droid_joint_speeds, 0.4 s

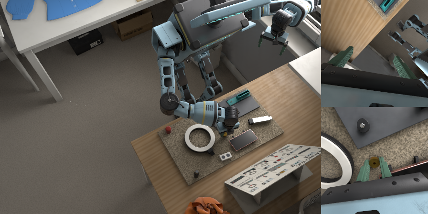R joints 108 32 -86 88 -101 86 -114, 559 -163 786, 0 0 -100, 17 99 0, 26. L joints 141 59 -78 132 -62 104 -162, 343 239 1040, 0 0 -100, -86 -50 0, 110. Torso joints 355. Base. Camera 1039 -736 2267, -47 20 -86, 47 88 -5

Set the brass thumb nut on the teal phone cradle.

[0.12, -0.06, 0.02, 0.45, 0.09, 0.16, -0.25, 1.00, 0.00, 0.00, 0.00, 0.00, 0.00, 0.00, 0.00, 0.00, 0.000, 0.000, 0.000, 0.000]
